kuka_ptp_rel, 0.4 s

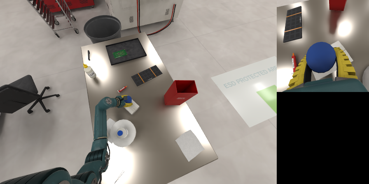R joints -83 -17 21 77 -40 -70 81, 224 312 115, 62 14 -77, 22 -98 0, 59. Torso joints 576. Base. Camera 219 55 860, 13 38 -92, 94 -33 0

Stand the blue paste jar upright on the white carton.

PTP_REL {A1 1.38, A2 1.85, A3 -3.37, A4 -4.62, A5 -1.38, A6 4.69, A7 4.40}
GRIP(48.6)
